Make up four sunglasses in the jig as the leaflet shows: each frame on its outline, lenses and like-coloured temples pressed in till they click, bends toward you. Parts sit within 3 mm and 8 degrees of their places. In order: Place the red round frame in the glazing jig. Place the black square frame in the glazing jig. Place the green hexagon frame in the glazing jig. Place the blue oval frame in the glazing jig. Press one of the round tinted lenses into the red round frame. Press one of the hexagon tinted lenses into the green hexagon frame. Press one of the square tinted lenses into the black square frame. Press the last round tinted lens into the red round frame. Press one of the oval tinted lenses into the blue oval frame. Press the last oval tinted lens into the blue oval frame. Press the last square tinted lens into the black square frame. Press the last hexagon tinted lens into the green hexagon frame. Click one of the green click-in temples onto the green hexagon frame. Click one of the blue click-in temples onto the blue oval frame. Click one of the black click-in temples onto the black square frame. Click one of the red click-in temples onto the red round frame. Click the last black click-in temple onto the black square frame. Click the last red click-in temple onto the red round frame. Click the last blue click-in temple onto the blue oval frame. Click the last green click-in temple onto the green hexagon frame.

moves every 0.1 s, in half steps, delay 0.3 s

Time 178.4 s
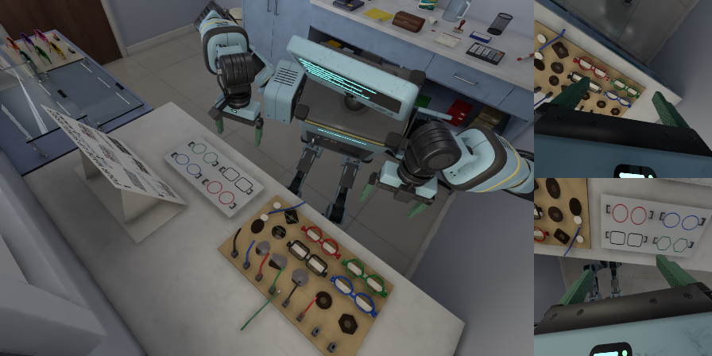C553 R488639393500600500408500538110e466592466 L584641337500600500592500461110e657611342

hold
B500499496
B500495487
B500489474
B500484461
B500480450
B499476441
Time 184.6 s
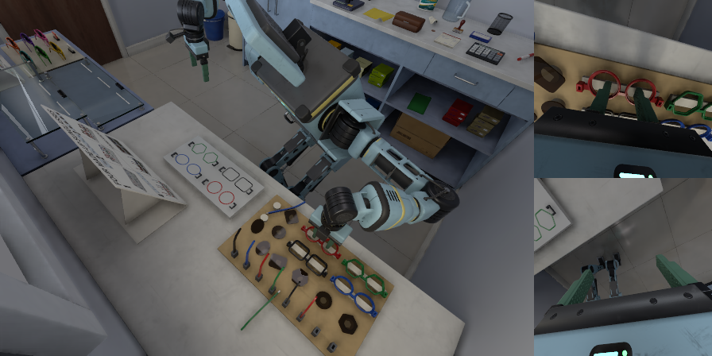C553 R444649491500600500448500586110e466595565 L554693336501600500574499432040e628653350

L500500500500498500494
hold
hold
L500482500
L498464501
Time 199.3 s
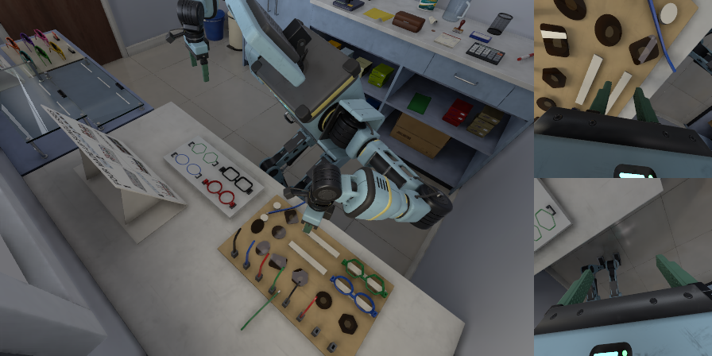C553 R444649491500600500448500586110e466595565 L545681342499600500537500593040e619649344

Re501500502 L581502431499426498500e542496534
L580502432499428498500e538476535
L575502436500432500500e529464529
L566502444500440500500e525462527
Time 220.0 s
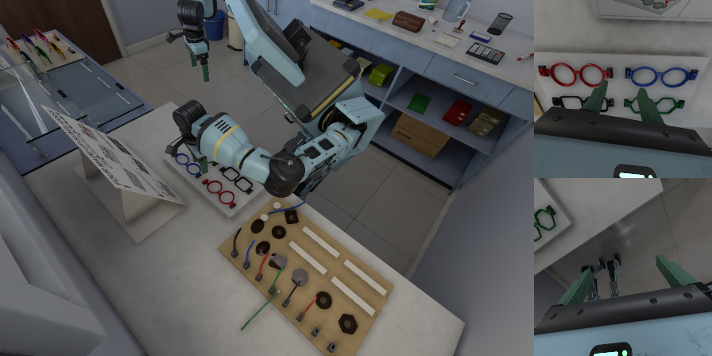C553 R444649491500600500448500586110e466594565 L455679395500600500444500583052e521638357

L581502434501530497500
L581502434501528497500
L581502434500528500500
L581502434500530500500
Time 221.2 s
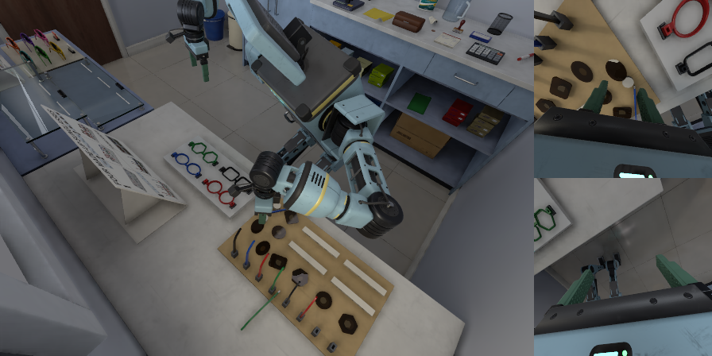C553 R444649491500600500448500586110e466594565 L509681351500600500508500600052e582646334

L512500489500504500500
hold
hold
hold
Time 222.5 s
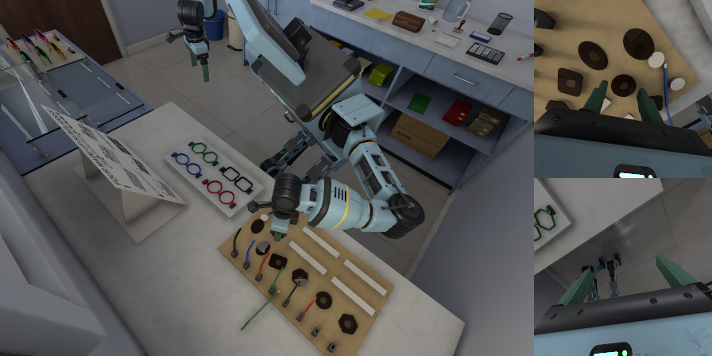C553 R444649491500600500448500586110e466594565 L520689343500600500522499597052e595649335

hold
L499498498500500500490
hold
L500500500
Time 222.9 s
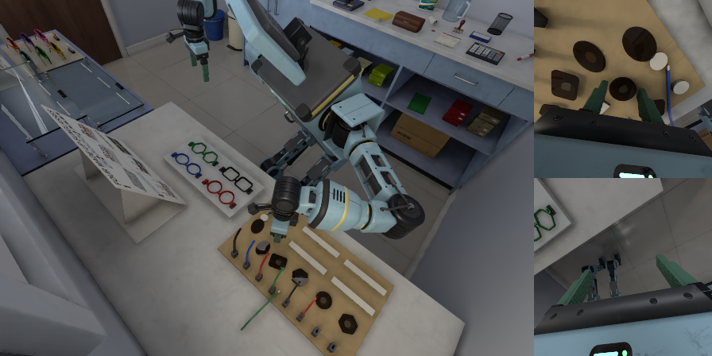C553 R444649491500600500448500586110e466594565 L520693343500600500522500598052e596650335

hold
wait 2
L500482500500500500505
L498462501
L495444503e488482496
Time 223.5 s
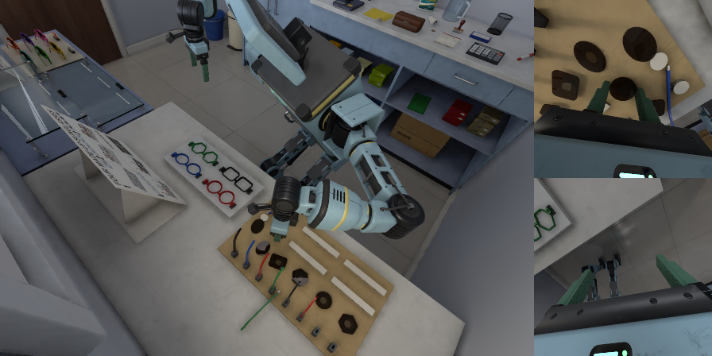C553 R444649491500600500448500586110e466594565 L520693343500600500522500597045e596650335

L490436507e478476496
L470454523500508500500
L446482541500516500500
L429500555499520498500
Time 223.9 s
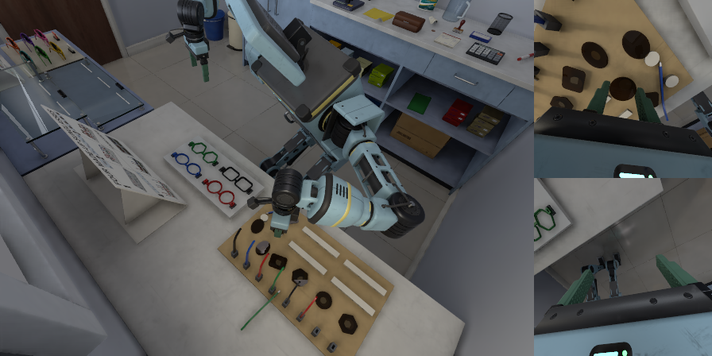C553 R444649491500600500448500586110e466594565 L519683343500600500522500598045e595648335

L419506562500522500500
L415508564501522502500
L415510564501522502500e406490510
L417510563500524500500
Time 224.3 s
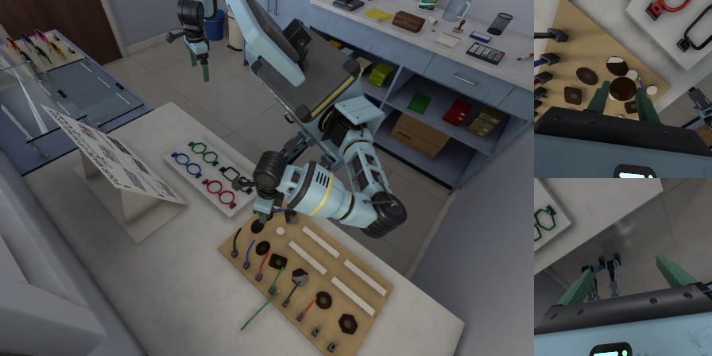C553 R444649491500600500448500586110e466594565 L507679353501600500534500594045e581645334

L417508563498524501500
L415510564501522502500
L417508563501522502500
L424508558500520500500
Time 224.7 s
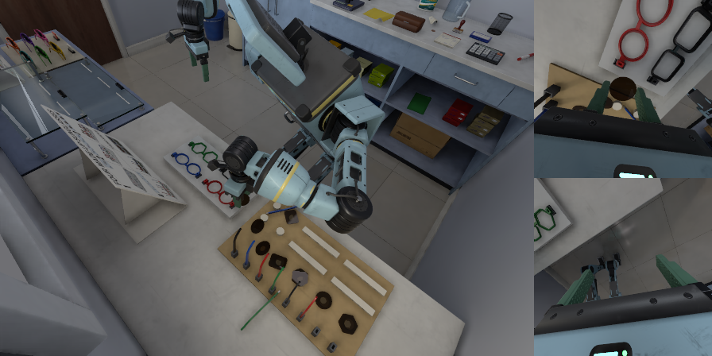C553 R444649491500600500448500586110e466594565 L488681367501600500550499587045e559643336

L432506550498518501500
L452504537499514503500
L471504522501508502500
L487502509
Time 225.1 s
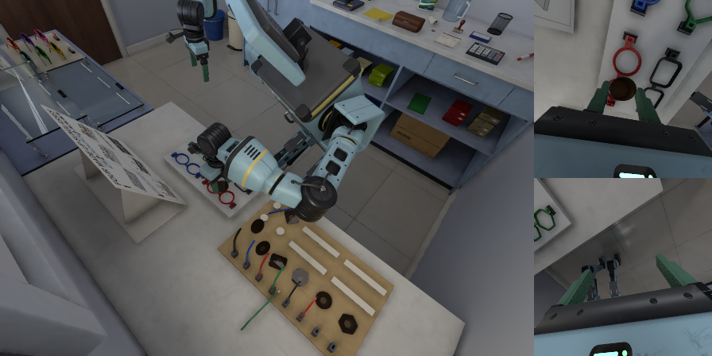C553 R444649491500600500448500586110e466594565 L472683379501600500562499579045e539644343

L495500503
hold
hold
hold
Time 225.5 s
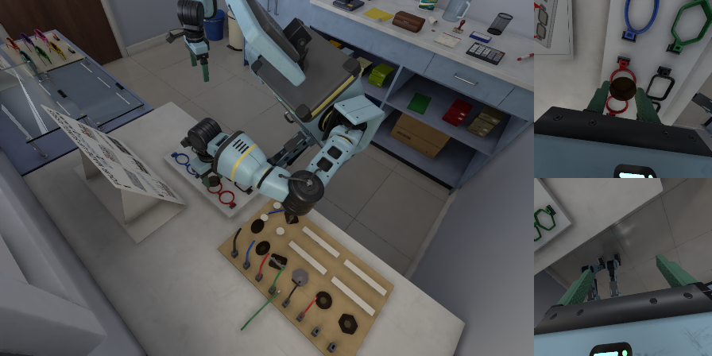C553 R444649491500600500448500586110e466594565 L465684385500600500567500574045e531644348

L500514500
L500528500498502501500
L502530499
L502524499e507502496
L500520500e505500497
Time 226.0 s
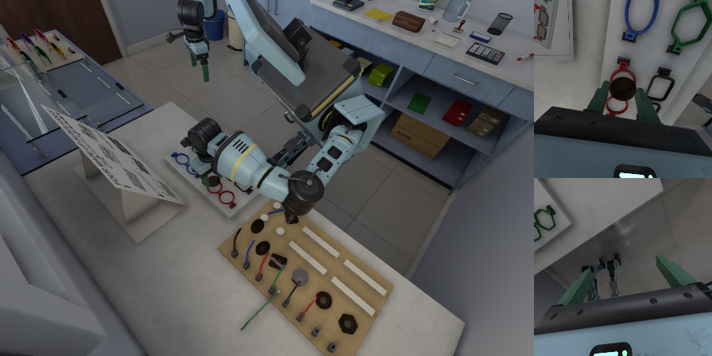C553 R444649491500600500448500586110e466594565 L465685385500600500567500574045e531645348

L498514501e502508499
L500510500
hold
L500504500
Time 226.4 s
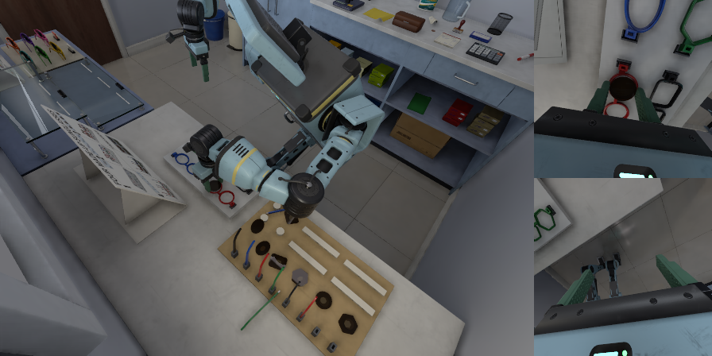C553 R444649491500600500448500586110e466594565 L465691385500600500568501573045e532646347

hold
L500504500500500500500
L500502500
L500500500500500500510
L500500500500500500505
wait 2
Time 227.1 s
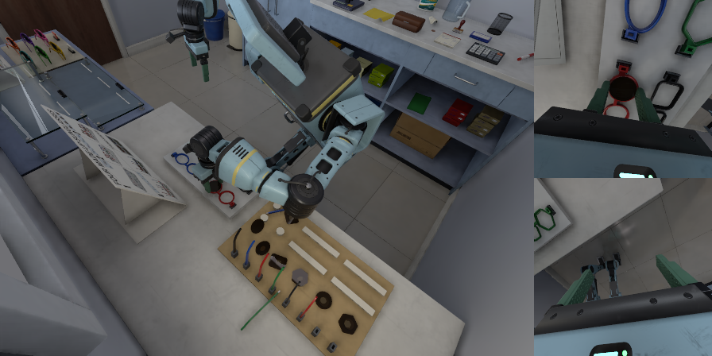C553 R444649491500600500448500586110e466594565 L465691385500600500568500574045e532647347

L500498500
L500494500
L500490500500500500495
hold
L500498500499500498495
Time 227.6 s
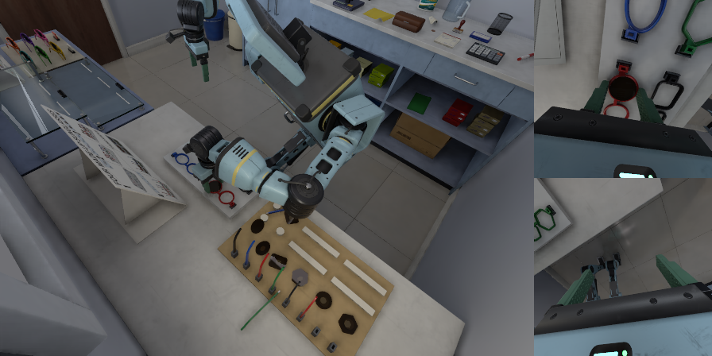C553 R444649491500600500448500586110e466594565 L465691385500600500568500574050e532647347

hold
L500500500500500500495
hold
L500500500500500500495
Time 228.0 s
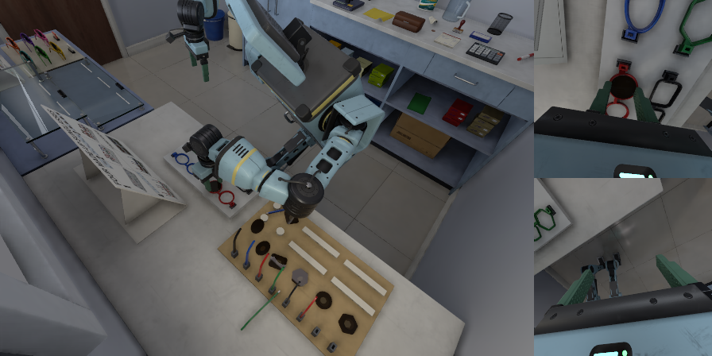C553 R444649491500600500448500586110e466594565 L465690385500600500568500574040e532646348

hold
L500500500500500500495
hold
L500500500500500500495
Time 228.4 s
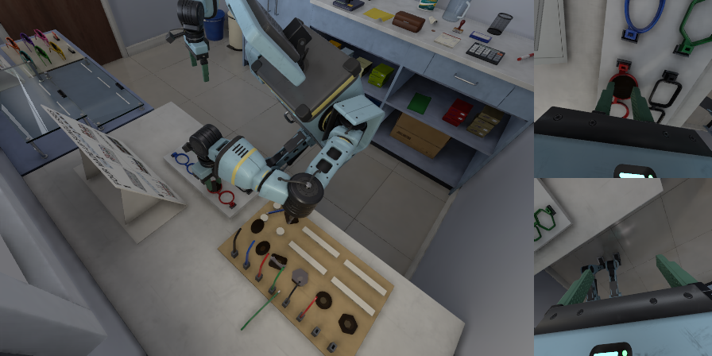C553 R444649491500600500448500586110e466594565 L465690385500600500568500574030e532646348

hold
L500500500500500500495
hold
hold
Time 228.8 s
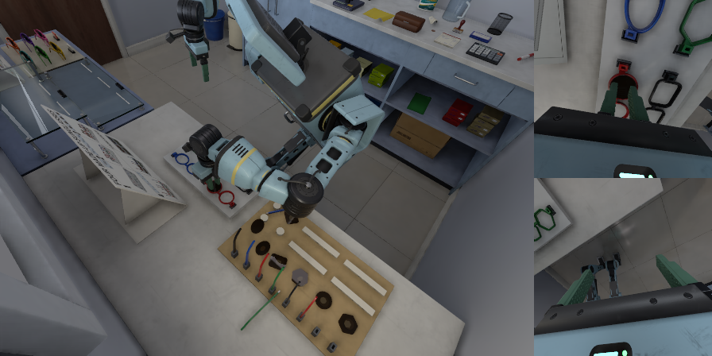C553 R444649491500600500448500586110e466594565 L465690385500600500568500574020e532646348

L500506500
L500512500
hold
hold
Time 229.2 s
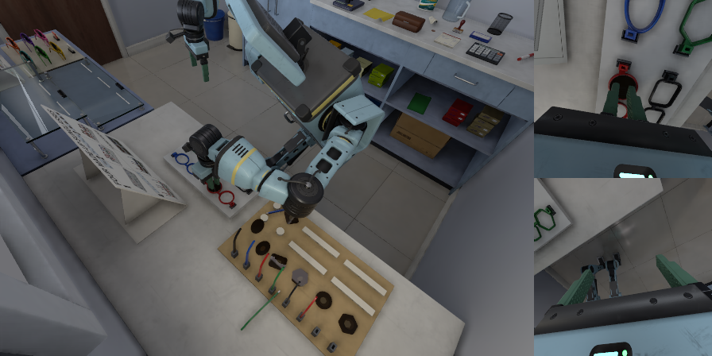C553 R444649491500600500448500586110e466594565 L465690385500600500568500574015e532646348

L500502500
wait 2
L500510500
L500518500
L500524500
L500530500
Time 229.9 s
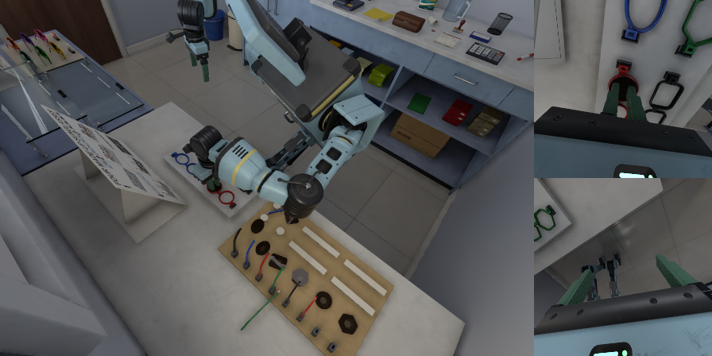C553 R444649491500600500448500586110e466594565 L465691385500600500568500574015e532647347

hold
L502530499
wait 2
L500510500
L502488499
L505452497
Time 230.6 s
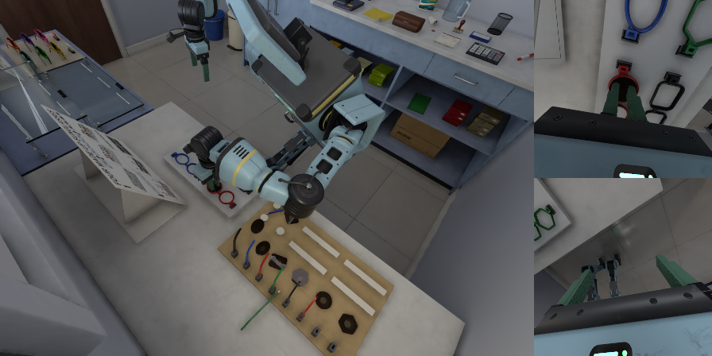C553 R444649491500600500448500586110e466594565 L465692385499600500568501574015e532647347

L511422491500498500537
L530436470500488500500e532462483
L551464447500476500500e561460469
L566486429500470500500e586476459
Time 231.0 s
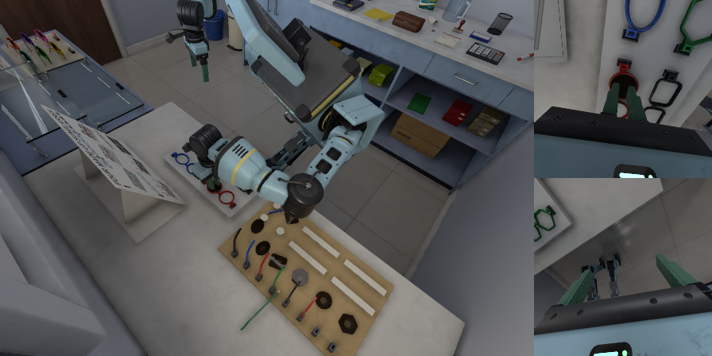C553 R444649490500600500448500586110e466594565 L465687384500600500568500574015e532645347

L574494424500468500500
L578500422500466500500
L575502421500466500500
L575502421500468500500
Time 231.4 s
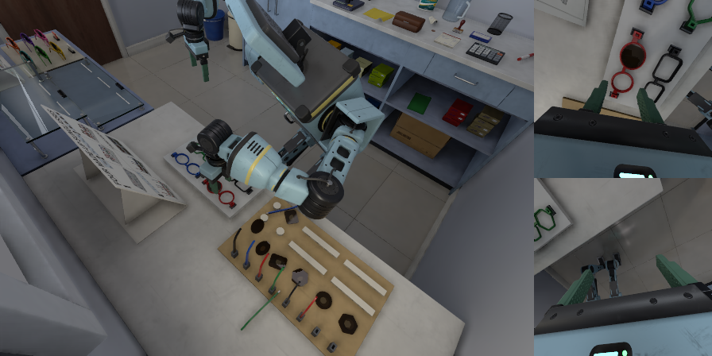C553 R444649491500600500448500586110e466594565 L475678374500600500556500583052e544638342

L575502421500468500500
L575502421499466498500
L574504419501466497500
L574504419500466500500
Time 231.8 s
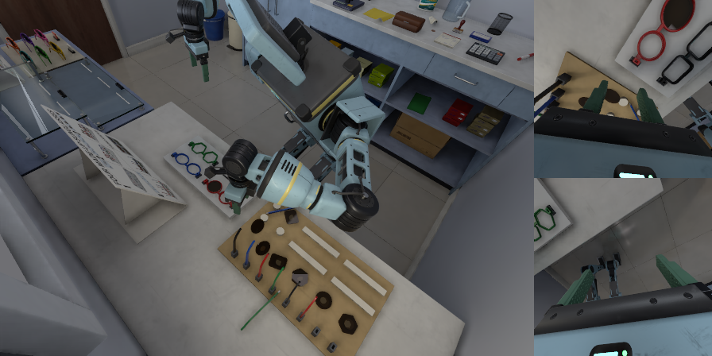C553 R444649491500600500448500586110e466594565 L492678356499600500533500594052e565640335

L574504419500466500500
L575504421500466500500
L572504421500466500500
L572504421499466498500
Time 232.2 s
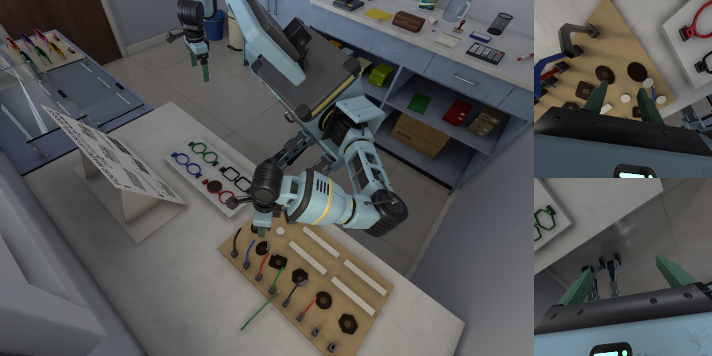C553 R444649491500600500448500586110e466594565 L506678341500600500511500599052e583643334

L574504419499466498500
L575504421500466500500
L575504421500466500500
L574504419500466500500
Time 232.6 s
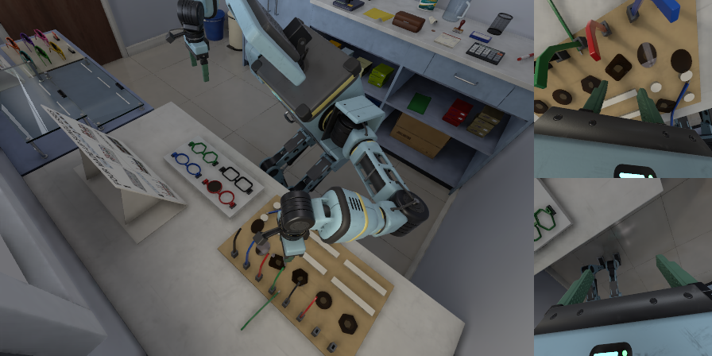C553 R444649491500600500448500586110e466594565 L525679321500600500481500598052e598646336

L572504421500466500500
L572504421499464498500
L572504421499466498500
L568504426497468499500
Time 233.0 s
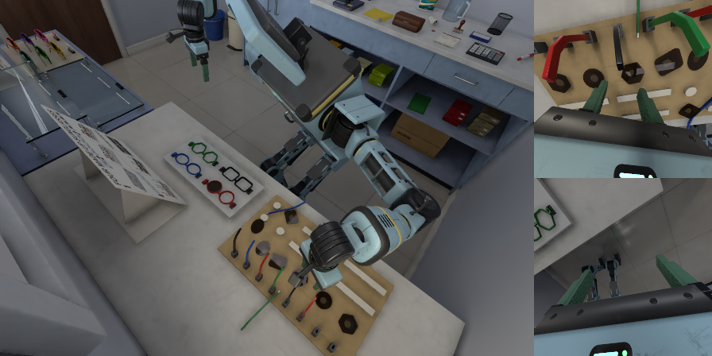C553 R444649491500600500448500586110e466594565 L541680303500600500456499590052e607647338

L560502436497472499500
L543502452498480501500
L525502469500488500500
L510500486
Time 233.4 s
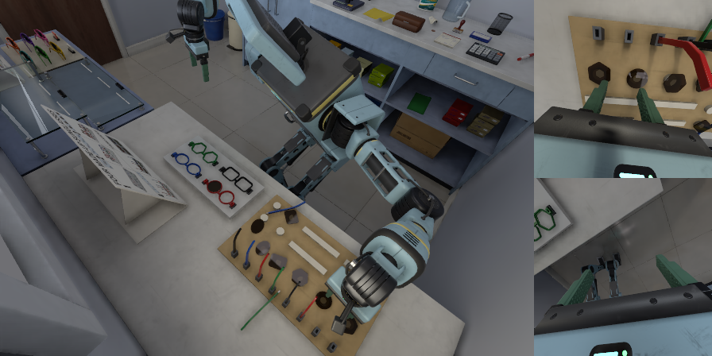C553 R444649491500600500448500586110e466594565 L557681286500600500434500575052e609647339

L502500496
hold
hold
hold
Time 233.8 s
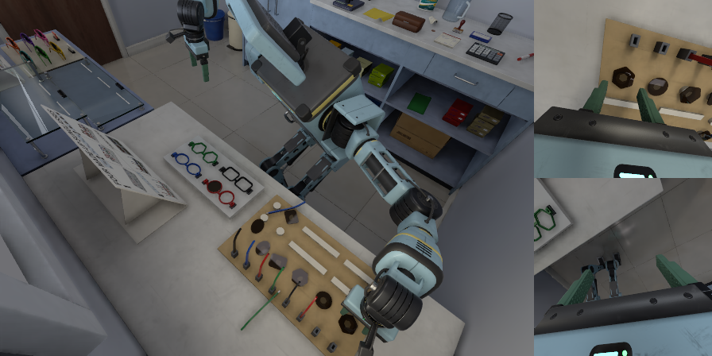C553 R444649491500600500448500586110e466594565 L564681278500600501426499568052e607647339

L497516499497498499500
L497534499497496499500
L499540498
L499538498500498500500
L497532499
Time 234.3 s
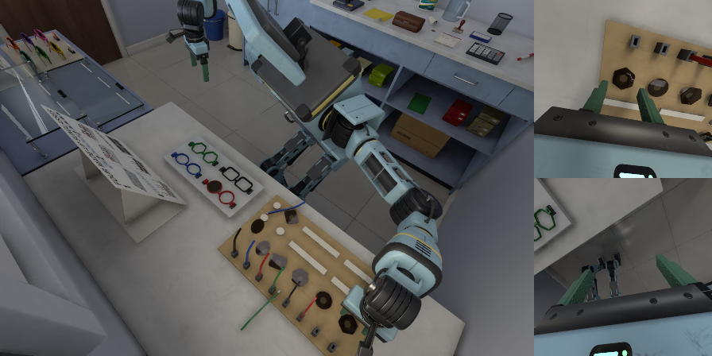C553 R444649491500600500448500586110e466594565 L564683278500600499426501567052e608647339

L500524500
L500512500
hold
hold
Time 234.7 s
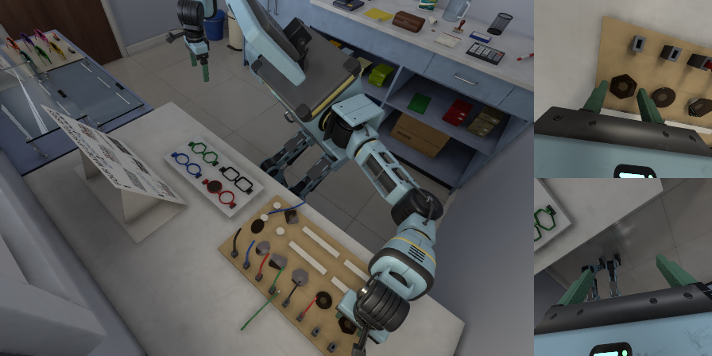C553 R444649491500600500448500586110e466594565 L564690278500600499425501566052e609648339

L500500500500500500490
hold
hold
hold
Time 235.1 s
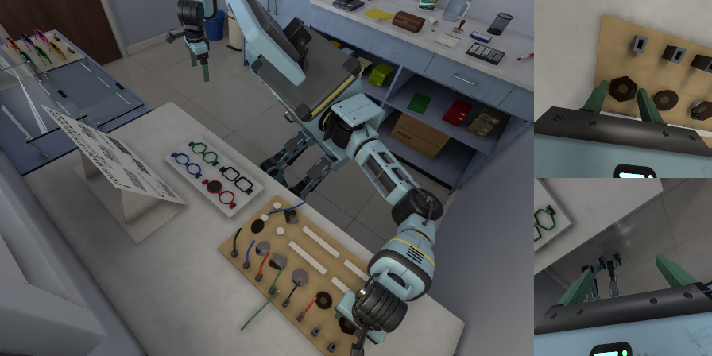C553 R444649491500600500448500586110e466594565 L564693278500600499425501566052e609649339

L500500500500500500497
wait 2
L500480500500500500495
L500460500
L496442505
L490436514500502500500
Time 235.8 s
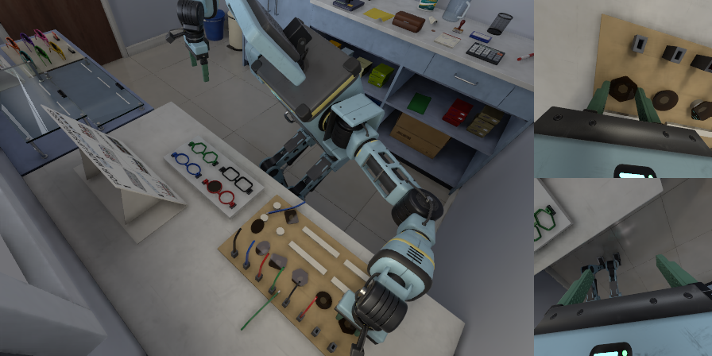C553 R444649491500600500448500586110e466594565 L564692278500600499425501566045e609649339

L473454535500510500500
L452480558500518500500
L442496575502524499500
L436502584502526499500
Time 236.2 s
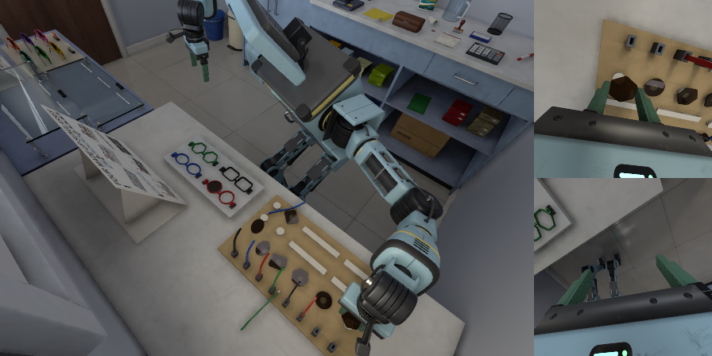C553 R444649491500600500448500586110e466594565 L562680280500600499426501567045e608647339

L432506586500526500500
L432506586500526500500
L431504584503526501500
L431504584503524501500
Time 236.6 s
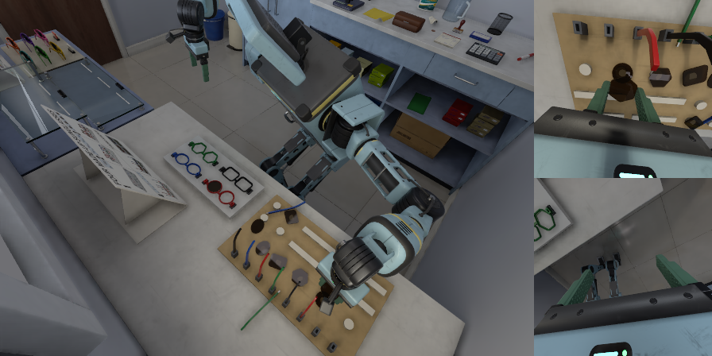C553 R444649491500600500448500586110e466594565 L549679297501600498440502580045e609647339

L431506587502524499500e467496486
L431504587502526499500e459492486
L431502584501526502500
L431504584501526502500
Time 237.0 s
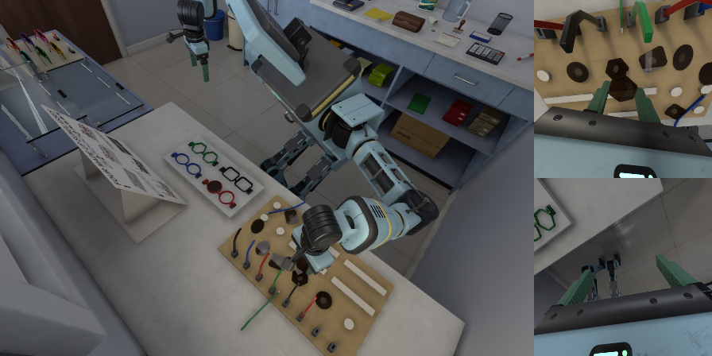C553 R444649491500600500448500586110e466594565 L536679313500600498454502589045e605648338

L433504583502526499500
L434504585502526499500
L432504586500526500500
L431504584500526500500e418494497
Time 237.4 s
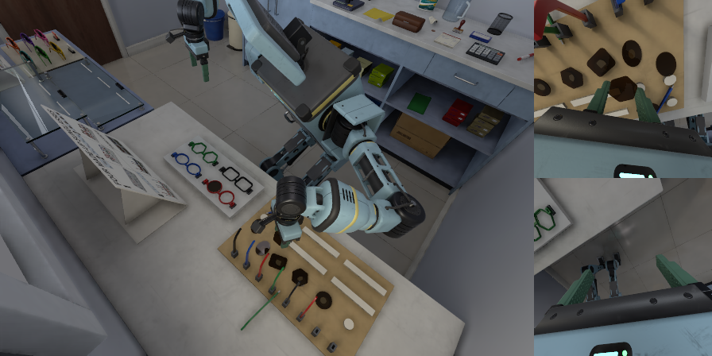C553 R444649491500600500448500586110e466594565 L520680332500600498472502596045e595647335

L431504584501524502500e419492501
L431504584501524502500
L431504584500526500500
L431504584500526500500e407486519
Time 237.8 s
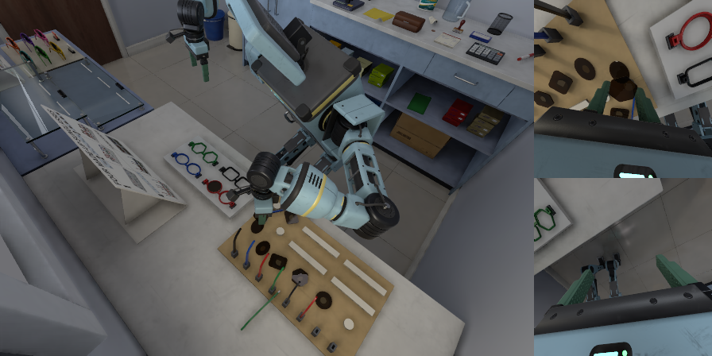C553 R444649491500600500448500586110e466594565 L504681354501600499495501600045e577647333

L434504585500526500500e413474525
L434502585500526500500e410482531
L431502584501526502500e410490538
L431504584501524502500
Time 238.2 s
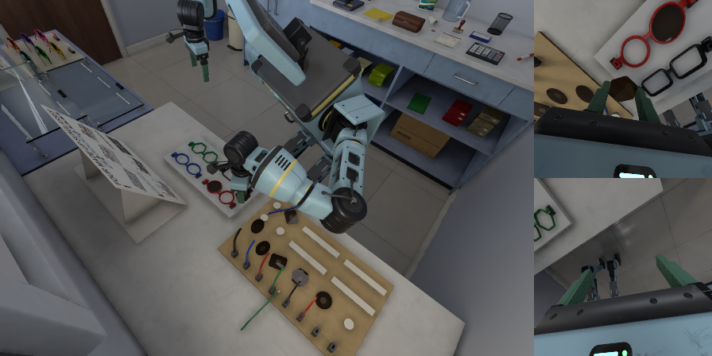C553 R444649491500600500448500586110e466594565 L489682373500600499514501599045e557645336

L432504586501524502500
L434506585500526500500
L433502583500526500500
L433504583500526500500
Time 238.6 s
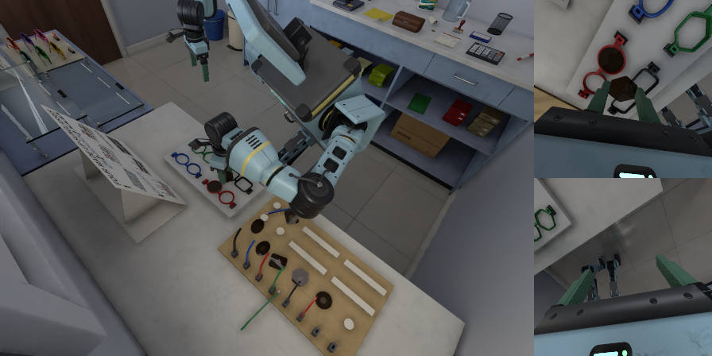C553 R444649491500600500448500586110e466594565 L474683392500600499533501594045e537642345

L431504584501526502500
L433504583501524502500
L437502578500522500500
L446502570501522502500
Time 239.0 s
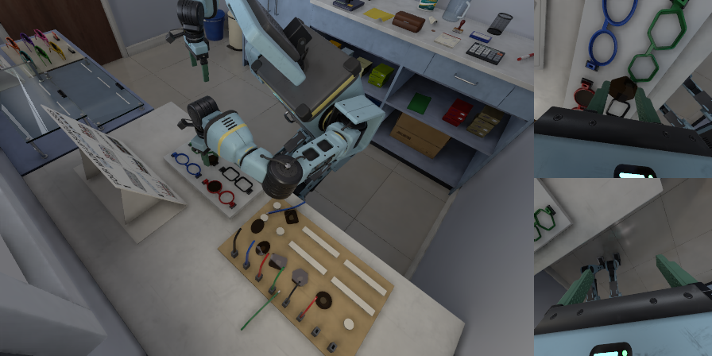C553 R444649491500600500448500586110e466594565 L459684411501600499551500586045e518642359

L460502551501516502500
L474500529501508502500
L489500512501504502500
L497500502
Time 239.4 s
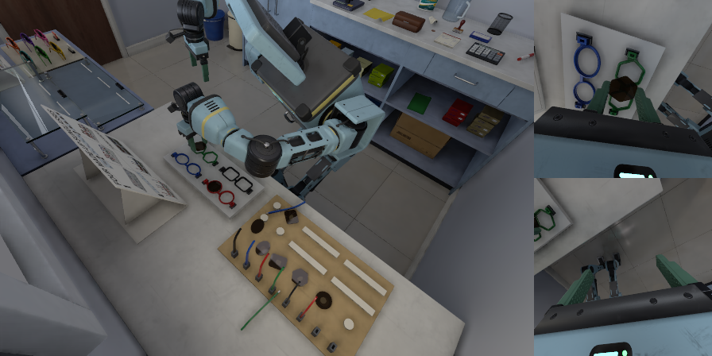C553 R444649491500600500448500586110e466594565 L446685427501600500565500576045e505641377

L500500500
hold
hold
L504512502
L507524503500502500500
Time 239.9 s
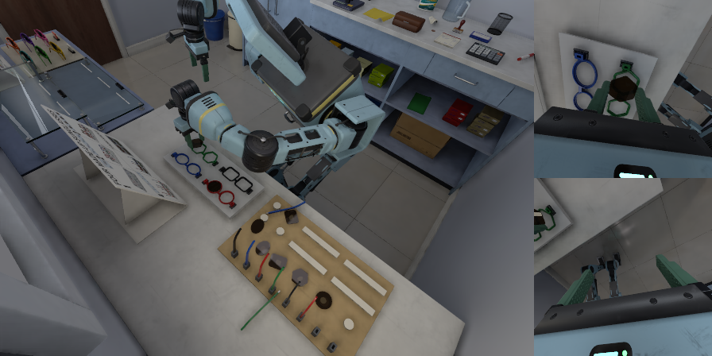C553 R444649491500600500448500586110e466594565 L444685430500600500567500574045e503641382

L506528501
L504524502
L501520502
L500514500
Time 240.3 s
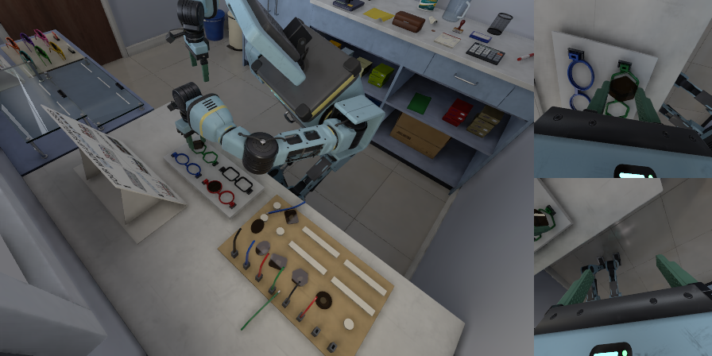C553 R444649491500600500448500586110e466594565 L444687430500600500568500574045e503643381

L500508500
hold
hold
L500502500
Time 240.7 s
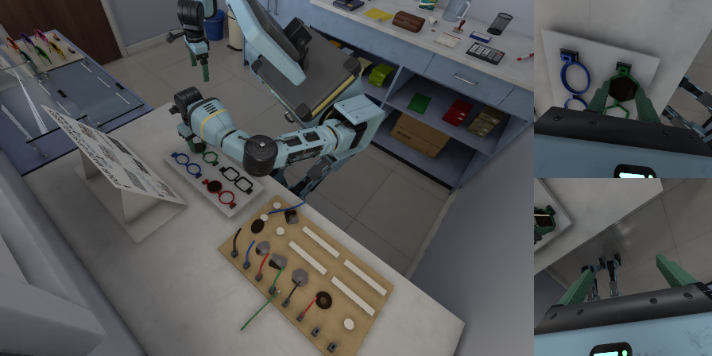C553 R444649491500600500448500586110e466594565 L445691431500600500568500573045e503645380

L500500500499500498510
L500498500499500498506
hold
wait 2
L500494500
